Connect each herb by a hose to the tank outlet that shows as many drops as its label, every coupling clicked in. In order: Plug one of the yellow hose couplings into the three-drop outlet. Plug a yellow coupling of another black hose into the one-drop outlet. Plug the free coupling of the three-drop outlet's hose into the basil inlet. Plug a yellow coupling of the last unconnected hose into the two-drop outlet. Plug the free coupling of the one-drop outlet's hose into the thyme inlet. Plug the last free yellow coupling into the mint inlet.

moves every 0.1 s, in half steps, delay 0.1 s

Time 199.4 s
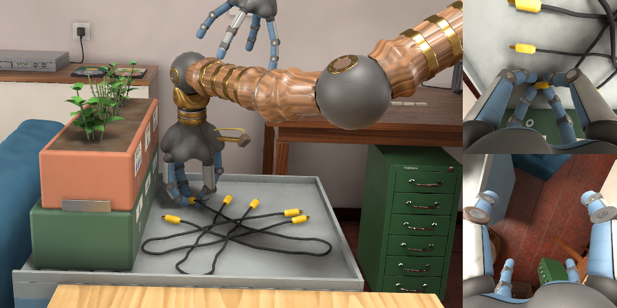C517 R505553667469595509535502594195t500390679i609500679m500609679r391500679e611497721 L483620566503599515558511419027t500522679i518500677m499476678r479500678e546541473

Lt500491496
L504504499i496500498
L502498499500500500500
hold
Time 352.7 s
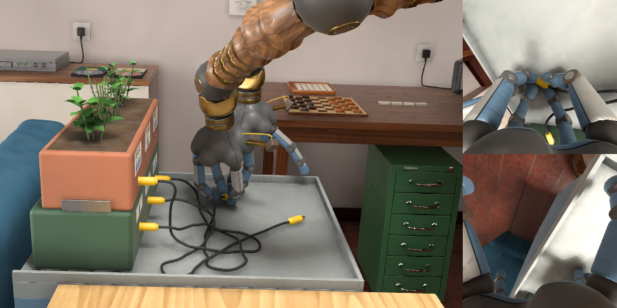C517 R515617611506598518469519407195t500364659i637500662m500638662r361500662e563503677 L501619571511594531546523414020t500522679i519500679m500482679r479499680e535506466

Lm500506499
Li495500500m500506500
Lt500498499i498500499m500503499r503500499
Lt500494497i495500497m501506496r507501497
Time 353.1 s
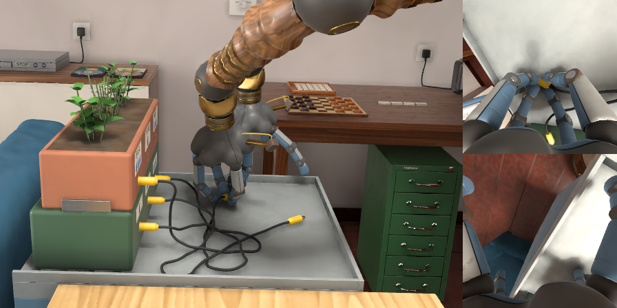C517 R515618611506598518469519407195t500364659i637500662m500638662r361500662e563503677 L501619572511594531545523414016t500523679i514500679m500487680r477500679e535506466

L502500499t500493497i494499496m501506495r508501497
L502500499t500493497i493499496m501507495r508501496
Rm499500500 L502500499t500493497i492500495m500508495r508501496
Lt500493496i491500494m500509494r509501495
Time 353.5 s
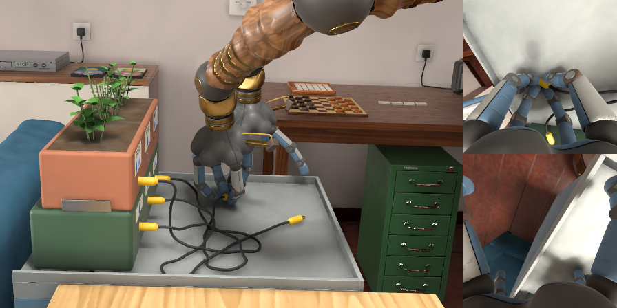C517 R515617611506598518469519407195t500364659i637500662m500638662r361500662e562503677 L501619571511594531545523414014t500521679i514500678m500487678r479499678e535506465

Lt500492496i490500494m500511494r510502495
hold
hold
R501496502 Lt500491495i487500492m501513492r513502493
